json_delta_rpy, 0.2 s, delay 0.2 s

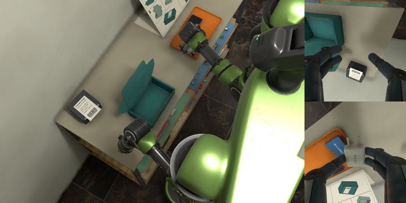R 435 -405 903, 24 2 -97, 40 91 12, 33, tips 0 -25 145, 12 25 146, -12 25 146. L 409 148 982, 27 -30 -91, 7 95 -30, 53, tips 0 35 145, 12 -35 146, -12 -34 147. Base. Camera 83 360 2325, 23 -28 -93, -84 -54 -5

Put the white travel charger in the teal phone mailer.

{"right": {"position": {"x": 0.7, "y": 34.1, "z": 3.0}, "rotation": {"roll": 0.6, "pitch": -1.5, "yaw": 12.4}, "grip": 0.15}}
